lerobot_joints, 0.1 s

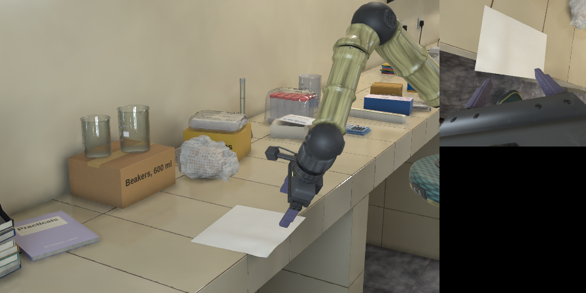R joints -3 43 27 104 -64 63 -97, 557 67 104, 19 -54 -82, -27 -83 48, 90. Torso joints 781. Camera 973 1325 638, -20 -94 -28, -98 21 -1
{"j1.pos": -3.4, "j2.pos": 43.2, "j3.pos": 27.2, "j4.pos": 104.2, "j5.pos": -64.0, "j6.pos": 62.7, "j7.pos": -97.3, "grip.pos": 82, "t1.pos": 780.7}

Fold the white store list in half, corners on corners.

{"j1.pos": 3.9, "j2.pos": 42.4, "j3.pos": 29.9, "j4.pos": 102.6, "j5.pos": -58.0, "j6.pos": 59.0, "j7.pos": -101.3, "grip.pos": 82, "t1.pos": 779.9}
